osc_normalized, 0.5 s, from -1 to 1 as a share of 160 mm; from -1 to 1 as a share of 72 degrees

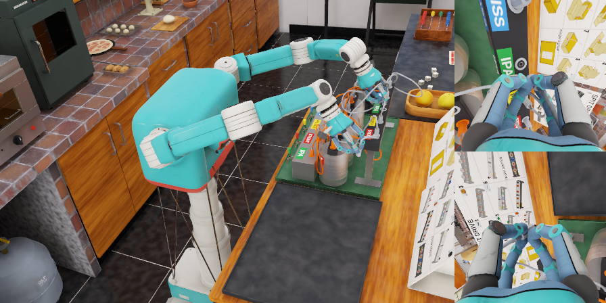R 611 -47 257, 62 -20 -76, -30 83 -47, 5, tips 0 -14 121, 5 0 117, 0 4 116, -14 0 122. L 643 275 254, 52 2 -86, 61 70 38, 1, tips 0 8 120, 2 0 117, 0 -6 117, -18 0 123. Base. Camera 773 -1221 1138, -37 72 -59, 92 38 -11

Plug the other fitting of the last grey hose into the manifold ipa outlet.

[0.000, 0.000, 0.000, 0.000, 0.000, 0.000, 1.00, 0.000, 0.000, 0.000, 0.000, 0.000, 0.000, 0.000, 0.000, 0.000, 0.000, 0.000, 0.000, 0.000, 0.076, -0.118, -0.001, 0.083, 0.000, 1.00, 0.000, 0.000, 0.000, 0.000, 0.000, 0.000, 0.000, 0.000, 0.000, 0.000, 0.000, 0.000, 0.000, 0.000, 0.000]
